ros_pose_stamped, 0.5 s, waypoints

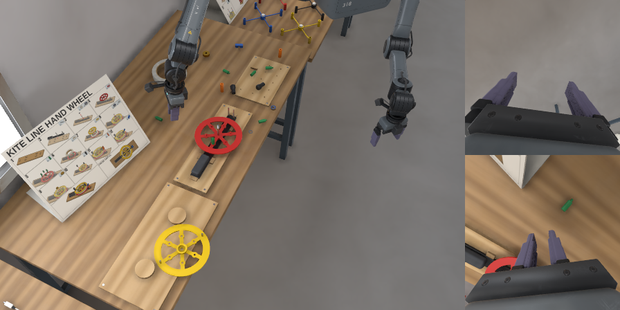R 179 -787 885, 1 -15 -99, -100 1 -2, 25. L 463 -18 743, 0 0 -100, 0 100 0, 94. Base. Camera 1260 -938 2097, -55 20 -81, 34 94 0
right_pose: {position: {x: 0.1786, y: -0.7866, z: 0.8849}, orientation: {x: 0.701, y: -0.709, z: 0.060, w: 0.050}}
right_gripper: {position: 0.0254}
left_pose: {position: {x: 0.4625, y: -0.0181, z: 0.7433}, orientation: {x: 0.000, y: 1.000, z: 0.000, w: 0.000}}
left_gripper: {position: 0.0940}
base: {forward: 0.0000, left: 0.0000, turn_left: 0.000}

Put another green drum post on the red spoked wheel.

right_pose: {position: {x: 0.1244, y: -0.8282, z: 0.8661}, orientation: {x: 0.426, y: -0.901, z: -0.031, w: -0.079}}
left_pose: {position: {x: 0.4627, y: -0.0185, z: 0.7434}, orientation: {x: 0.000, y: 1.000, z: 0.000, w: 0.000}}
base: {forward: 0.0001, left: 0.0001, turn_left: 0.000}
